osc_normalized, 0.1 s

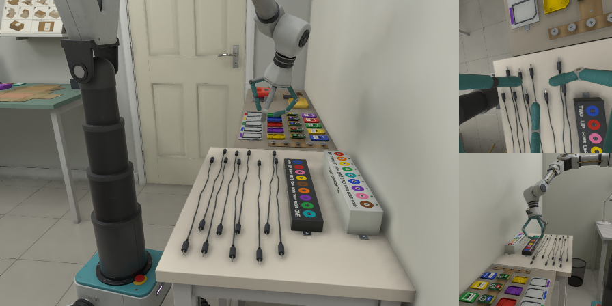R 461 189 129, -27 27 -92, 80 -47 -37, 47, tips 0 -30 168, 26 15 168, -26 15 167. Base. Camera 611 -817 426, -24 90 -38, 97 25 0

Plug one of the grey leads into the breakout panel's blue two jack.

[0.018, 0.024, -0.044, -0.010, 0.005, -0.096, 0.46, 0.000, 0.000, 0.000, 0.000, 0.000, 0.000, 0.000, 0.000, 0.000, 0.000, 0.000, 0.000]
